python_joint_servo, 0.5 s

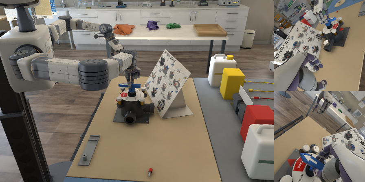R joints 95 41 -101 105 99 -44 -12, 518 -53 1006, 0 0 -100, 31 95 1, 20, tips 14 30 124, 23 65 125, 6 65 125, -10 43 56, -22 42 51. L joints 99 77 -102 113 106 -52 -26, 482 291 1024, 0 0 -100, -57 82 0, 35, tips 15 -22 124, 23 -71 125, 7 -72 125, -10 -40 66, -21 -40 59. Torso joints 730. Base. Camera 358 -1137 1552, 16 87 -47, 98 -19 -2
right.servo_j([1.656, 0.712, -1.770, 1.828, 1.725, -0.773, -0.211])
right.gripper.move(0.020)
right.move_thumb(0.014, 0.030, 0.124)
right.move_index(0.023, 0.065, 0.125)
right.move_middle(0.006, 0.065, 0.125)
right.move_ring(-0.010, 0.043, 0.056)
right.move_little(-0.022, 0.042, 0.051)
left.servo_j([1.730, 1.352, -1.787, 1.970, 1.843, -0.904, -0.447])
left.gripper.move(0.035)
left.move_thumb(0.015, -0.022, 0.124)
left.move_index(0.023, -0.071, 0.125)
left.move_middle(0.007, -0.072, 0.125)
left.move_ring(-0.010, -0.040, 0.066)
left.move_little(-0.021, -0.040, 0.059)
torso.move(0.730)
base.move(0.000, 0.000, 0.000)

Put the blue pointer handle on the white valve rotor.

right.servo_j([1.637, 0.710, -1.767, 1.816, 1.735, -0.773, -0.253])
right.gripper.move(0.005)
right.move_thumb(0.015, 0.047, 0.118)
right.move_index(0.023, 0.056, 0.122)
right.move_middle(0.006, 0.055, 0.121)
right.move_ring(-0.010, 0.042, 0.056)
right.move_little(-0.021, 0.042, 0.051)
left.move_index(0.024, -0.072, 0.126)
